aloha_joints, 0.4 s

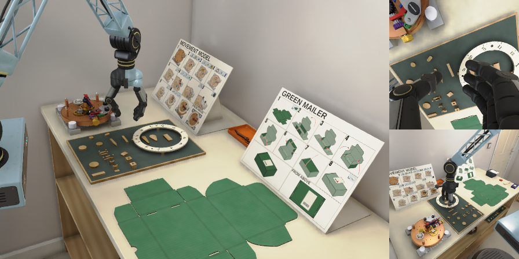R joints -22 28 20 115 -14 39 63, 516 364 119, 0 1 -100, 98 -21 0, 44, tips 0 -37 176, 30 31 178, 0 31 178, -30 31 178. Torso joints 524. Base. Camera 290 -1027 804, 29 83 -47, 95 -31 5
[-0.383, 0.488, 0.350, 2.008, -0.243, 0.680, 1.101, 0.29, 0.000, -0.037, 0.176, 0.030, 0.031, 0.178, 0.000, 0.031, 0.178, -0.030, 0.031, 0.178, 0.524, 0.000, 0.000, 0.000]

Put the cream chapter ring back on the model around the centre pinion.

[-0.261, 0.489, 0.423, 2.029, -0.299, 0.681, 0.814, 0.21, 0.000, -0.025, 0.174, 0.030, 0.024, 0.177, 0.000, 0.025, 0.177, -0.030, 0.024, 0.177, 0.524, 0.000, 0.000, 0.000]
